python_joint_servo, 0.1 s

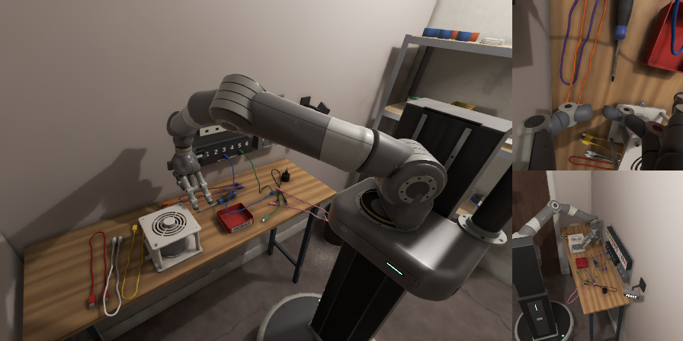R joints 42 71 -46 72 -105 -71 6, 331 -617 929, 4 2 -100, -12 99 1, 14, tips 0 -20 158, 30 125 157, 0 18 160, -30 124 157. Torso joints 903. Base. Camera 600 156 1562, -52 -65 -55, -81 59 7
arm.servo_j([0.734, 1.238, -0.805, 1.249, -1.834, -1.232, 0.109])
arm.gripper.move(0.014)
arm.move_thumb(0.000, -0.020, 0.158)
arm.move_index(0.030, 0.125, 0.157)
arm.move_middle(0.000, 0.018, 0.160)
arm.move_ring(-0.030, 0.124, 0.157)
torso.move(0.903)
base.move(0.000, 0.000, 0.000)

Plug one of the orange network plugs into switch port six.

arm.servo_j([0.793, 1.348, -0.800, 1.062, -1.853, -1.275, 0.196])
arm.move_index(0.030, 0.124, 0.157)
arm.move_middle(0.000, 0.017, 0.161)
arm.move_ring(-0.030, 0.124, 0.158)
